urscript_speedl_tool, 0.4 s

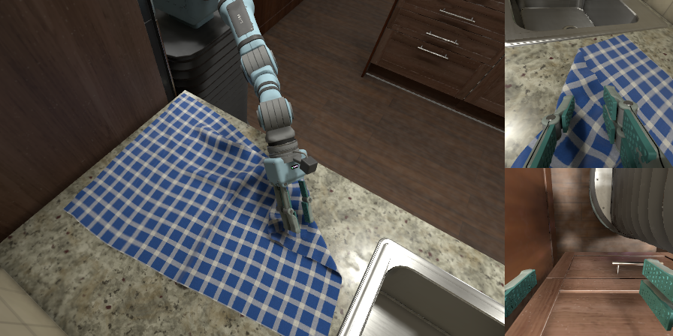R -544 879 1010, 0 100 0, 82 0 -57, 120. L 123 573 232, 27 65 -71, -84 -19 -50, 37. Camera 1527, 3 85 53, 100 -3 0

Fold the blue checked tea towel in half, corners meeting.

speedl(in_tool([0.000, 0.000, 0.000, 0.00, 0.00, 0.00]), a=5) # right
rq_move(0) # right
speedl(in_tool([-0.032, -0.003, 0.024, -0.01, 0.00, -0.01]), a=5) # left
rq_move(176) # left
